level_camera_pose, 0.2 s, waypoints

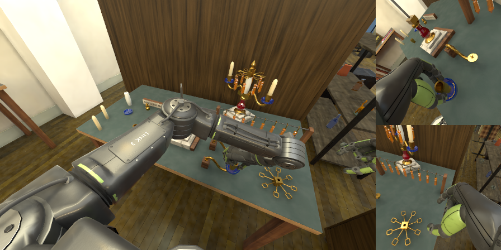R 476 371 249, -46 87 21, 41 0 91, 34, tips 15 13 124, 16 80 126, 6 43 74, -10 40 66, -21 39 59. L 179 483 313, -6 100 3, 69 7 -72, 27, tips 15 -26 124, 24 -67 126, 6 -69 125, -10 -40 66, -21 -39 60. Base. Head 24 42. Camera 572, 0 67 74, 100 0 0
R619593312454587521541500591034t500500500i500500500m500500500r500500500l500500500 L545621328494600503569507428027t500500500i500500500m500500500r500500500l500500500 B500500500 E500500

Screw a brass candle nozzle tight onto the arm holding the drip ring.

R619593312454587520541500591034 L545621328494600503559506419019t500497500i500507500m500505500l500499500
